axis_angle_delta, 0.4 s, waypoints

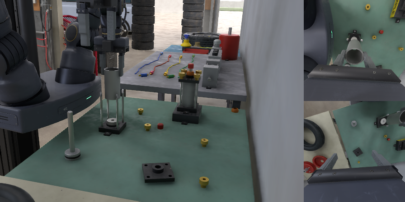R 397 -202 371, 0 0 -100, 0 100 0, 110. L 293 41 219, 0 0 -100, 99 14 0, 54. Base. Camera 814 -864 473, -36 88 -33, 92 38 3

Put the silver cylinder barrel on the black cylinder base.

right position: 0.0 0.0 0.0
left position: -0.1 0.0 -7.7; rotation: -0.64 -0.64 -0.42 0.1; gripper: 4.4
base: 0.0 0.0 0.0
